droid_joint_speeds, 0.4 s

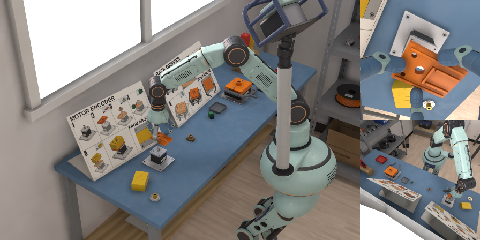R joints -38 34 83 -5 59 -133, 437 345 138, -2 -1 -100, -99 11 2, 48, tips 0 -27 136, 32 13 138, -32 13 139. Torso joints 283. Base. Camera -603 1759 1479, 45 -68 -58, -83 -56 1

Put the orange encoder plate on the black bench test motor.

[-0.03, 0.09, -0.03, 0.00, -0.06, -0.09, 0.76, 0.000, 0.000, 0.000, 0.000, 0.000, 0.000, 0.000, 0.000, 0.000, 0.000, 0.000, 0.000, 0.000]
